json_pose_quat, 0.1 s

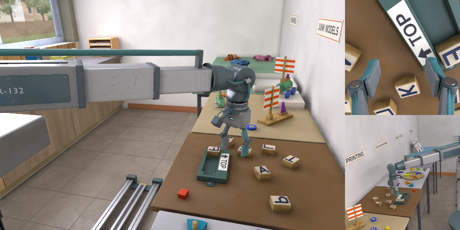R 642 435 747, 0 0 -100, -86 50 0, 60. Camera 664 -314 1152, -26 89 -36, 96 27 -4
{"arm": {"position": [0.642, 0.435, 0.747], "rotation": [0.001, 0.498, -0.867, -0.001], "gripper": 0.060}}

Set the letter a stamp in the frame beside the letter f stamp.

{"arm": {"position": [0.710, 0.397, 0.746], "rotation": [0.001, 0.256, -0.967, -0.001]}}
